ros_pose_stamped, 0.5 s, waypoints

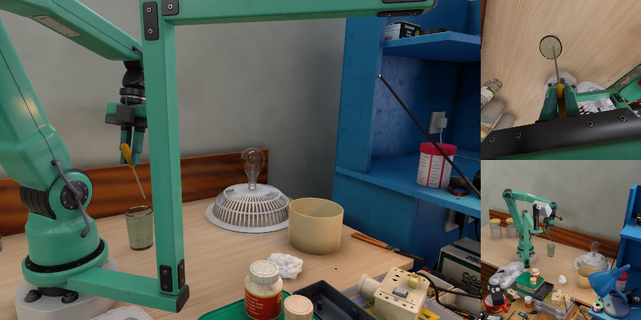R 165 -31 242, -22 4 -97, 4 -100 -5, 15. Camera -397 -440 396, 94 26 -23, 27 -96 0
pose: {position: {x: 0.1650, y: -0.0315, z: 0.2419}, orientation: {x: -0.993, y: -0.022, z: 0.113, w: 0.024}}
gripper: {position: 0.0146}

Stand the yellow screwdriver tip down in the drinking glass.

pose: {position: {x: 0.1593, y: -0.0207, z: 0.2422}, orientation: {x: -0.991, y: -0.055, z: 0.121, w: 0.022}}
gripper: {position: 0.0088}
